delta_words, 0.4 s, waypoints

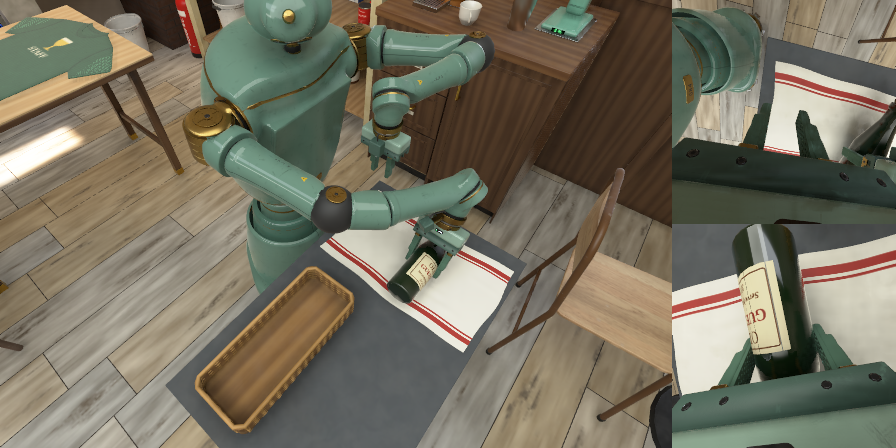R 206 763 458, -30 89 -33, -76 -1 65, 67. L 113 669 686, 0 100 0, 76 0 -65, 32. Base. Camera 1605, 0 80 60, 100 1 0

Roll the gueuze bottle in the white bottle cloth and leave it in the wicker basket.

R left 1 down 13 tipaway 0 open 25 L left 1 B500500500
